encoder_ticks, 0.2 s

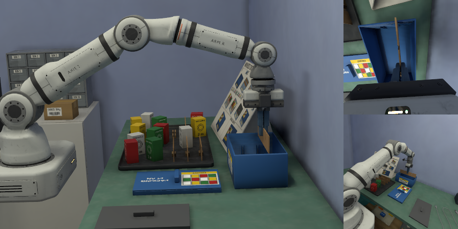R joints 0 54 53 -3 73 -90, 768 -16 130, -1 -5 -100, 100 0 -1, 2. Torso joints 472. Base. Camera 572 -1500 520, -4 98 -22, 100 4 -4
2052,2663,2654,2013,2881,1028,2,472,0,0,2048

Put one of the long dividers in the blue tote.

2062,2674,2666,2040,2860,1011,0,472,0,0,2048
